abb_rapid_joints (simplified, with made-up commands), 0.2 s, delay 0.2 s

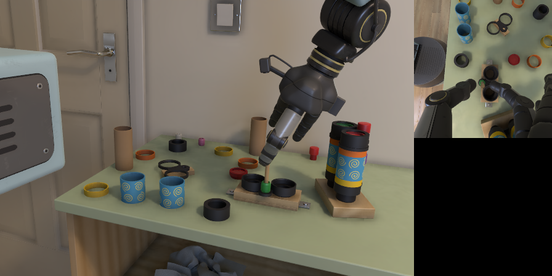R joints 34 50 19 100 11 43 -35, 686 -118 897, -4 42 -91, 100 10 0, 28, tips 0 -27 176, 30 124 157, 0 25 178, -30 124 157. Torso joints 583. Camera -14 -318 1144, 86 42 -30, 44 -90 3
MoveAbsJ [34.3,50.5,19.2,100.2,11.5,42.8,-35.2], v10, fine, tool0;
g_MoveTo 27.9;
Set_thumb [0.0,-26.6,175.5];
Set_index [30.3,124.1,157.1];
Set_middle [0.0,24.6,177.8];
Set_ring [-30.3,124.0,157.2];
Set_torso [582.6];

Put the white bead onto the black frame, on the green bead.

MoveAbsJ [31.8,45.1,19.5,98.8,10.2,48.8,-32.6], v200, fine, tool0;
g_MoveTo 31.1;
Set_thumb [0.0,-28.3,175.5];
Set_index [30.3,123.7,157.5];
Set_middle [0.0,26.2,177.8];
Set_ring [-30.3,123.7,157.5];
